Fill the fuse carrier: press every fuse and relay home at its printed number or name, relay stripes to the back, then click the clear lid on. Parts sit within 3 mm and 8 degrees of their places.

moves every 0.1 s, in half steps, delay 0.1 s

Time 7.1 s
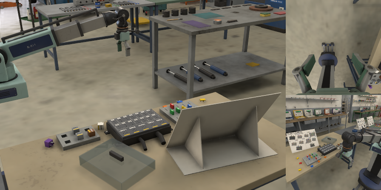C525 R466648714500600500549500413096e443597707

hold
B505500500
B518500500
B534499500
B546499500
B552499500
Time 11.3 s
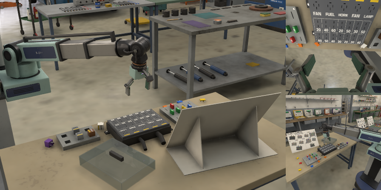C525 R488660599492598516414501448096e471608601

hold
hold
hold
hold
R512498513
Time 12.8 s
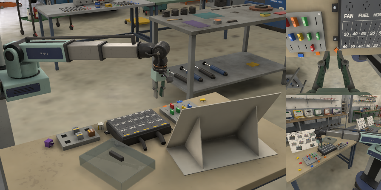C525 R517672623496600505412499452022e496617628

R584560584492502494500
R568578571494500495500
R551592554493500496500
R530588530
R514572514
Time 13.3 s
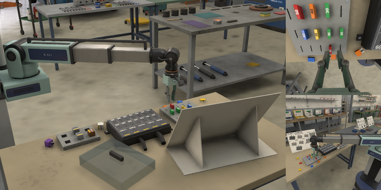C525 R531688637499600500412499453022e507631642

R505544504
hold
R500506500
hold
hold
R500500500500500500479
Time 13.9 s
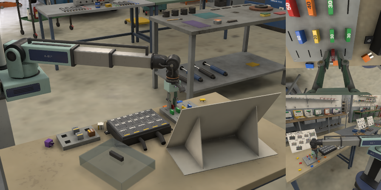C525 R531693637500600500412499453022e507636643

hold
hold
hold
hold
hold
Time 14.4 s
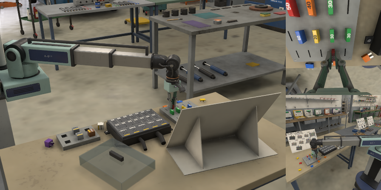C525 R531693637500600500412499453008e507636643

R498486499
R497460497
R482438485
R456430465
R430440444
R412458428
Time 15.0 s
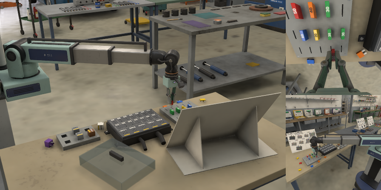C525 R527684634500600500412500453008e502626639

R401472419
R396480415
R396484415
R398488416
R412498428
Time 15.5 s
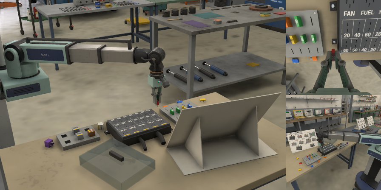C525 R507678617500600500412500453008e481622624

R435514447
R463522469
R483518486
hold
hold
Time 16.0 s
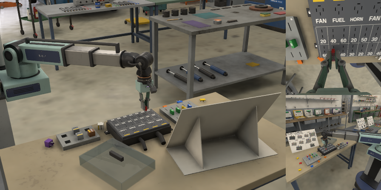C525 R496680608500600500412500453008e473624618

hold
hold
R500510500
R500520500
R500528500
R500530500
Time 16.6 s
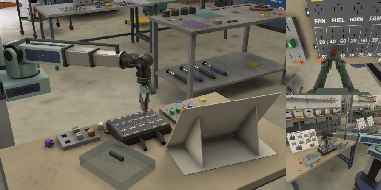C525 R496682608500600500412499453008e473627618

R500528500
R500530500
hold
hold
R500506500
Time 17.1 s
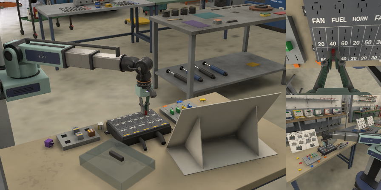C525 R496686608500600500412500453008e473629618

R500498500
R498496499
hold
hold
R500496500500500500512
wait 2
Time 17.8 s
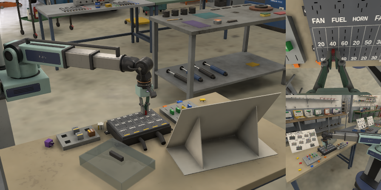C525 R496686608500600500412500453008e473629618

hold
R500500500
hold
R500496500
R503472503504500501500
R509444511509500502500
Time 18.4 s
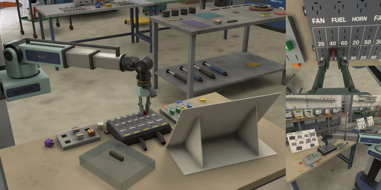C525 R496685608500600500412500453020e473629618

R531430531516502506500
R554438556524504509511
R578464579531504513500
R589492593534506516521
R595516598540506518500
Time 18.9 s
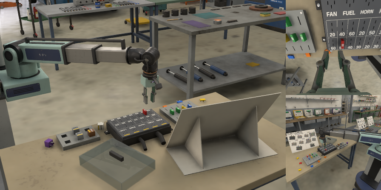C525 R505674618494599514411502454035e488620619

R596530600541506519500
R596536600543506520500
R596538600543506520500
R596540600541508519500
R596540597540508518500
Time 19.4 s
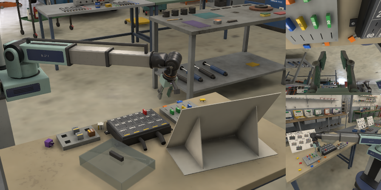C525 R525680639482589542409501459042e514631623

R593542597537506515500
R590542592532504514500
R570548572525504511500
R550550550516502509500
R525538526509502505500
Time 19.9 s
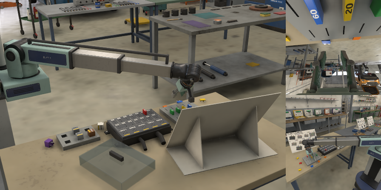C525 R542688656475575561407500462042e532644628

hold
R503506503503500500500
hold
hold
R500500500
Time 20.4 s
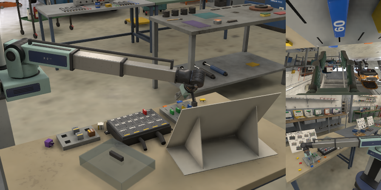C525 R545693659474572564407500462042e536650629

R500508500
R500522500500502500500
R500532500
R500534500
R500524500
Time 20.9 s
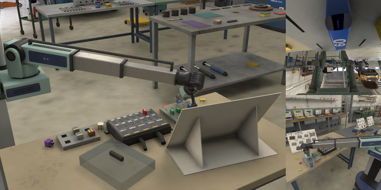C525 R545696659474572565407500463042e536652629

R500514500
R500504500500500500460
hold
hold
hold
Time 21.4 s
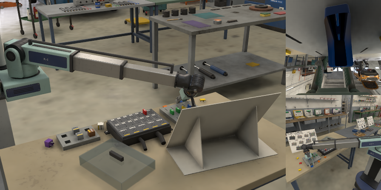C525 R545699659474572565407500463028e536655629

hold
hold
R497488495500498494500
R489462485502494486500
R470444464502486470500
R449438436503478450500
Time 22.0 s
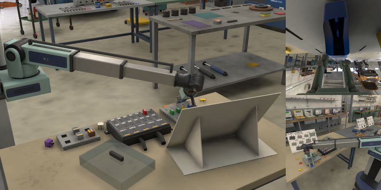C525 R545695658476573565408504461028e533650627

R432450414502470436500
R422460403499464423500
R421470402495460420500
R424476404492458417500
R427476407486456417500
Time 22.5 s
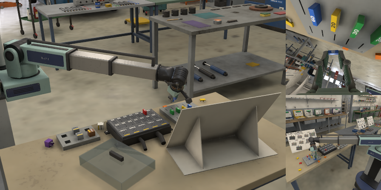C525 R532686642496578562428541444028e510641615

R431476411480456418500
R433478412473456420500
R432478414469456422500
R430478412465456423500
R430476409461456425500
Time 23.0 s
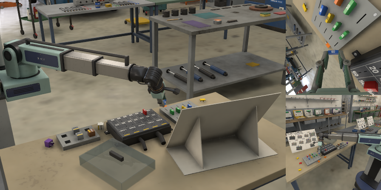C525 R516681621528580554487558420028e475635602

R427476407456458429500
R424474401452458430500
R419480398450462435500
R417488396450466442500
R430508412458474454500
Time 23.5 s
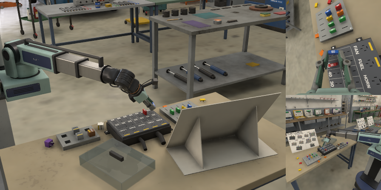C525 R500676601554574541535524410028e447634591

R452528439469482469500
R474534465481488482500
R489526485
hold
hold
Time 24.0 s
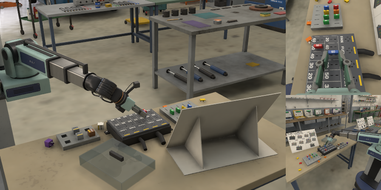C525 R492680591563569535548501412028e437639587

hold
hold
R502512501
R502522501
R502528501
R500528500
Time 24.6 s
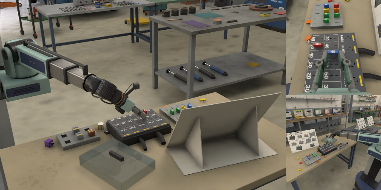C525 R492682591563570535548501412028e437641587

R500528500
R500530500
R500526500
R501520498499500504500
R500508500
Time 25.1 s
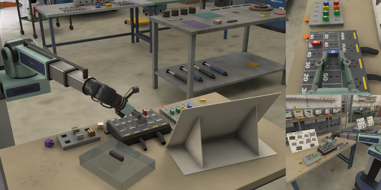C525 R492686591564568535548500412028e437645587

R500500500
R500498500
hold
R500498500
hold
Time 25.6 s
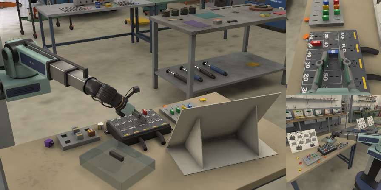C525 R492686591563570535548501412028e437644587

hold
R500498500500500500512
hold
hold
hold
R502486501497500500500
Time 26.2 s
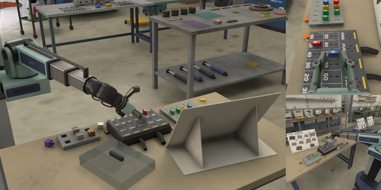C525 R492685591563570535548501412040e437644587

R508460506492498501500
R523444522482496500500
R548442546472492500500
R572460566460490501500
R589482583452488504500
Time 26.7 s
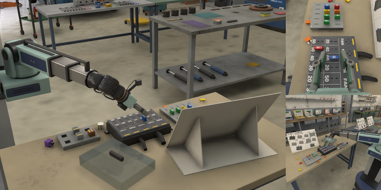C525 R497677595562573528550491414040e443634597

R597502590445486506500
R599512591438482508500
R599516591436480511500
R599516591432476516500
R599516591431476520500
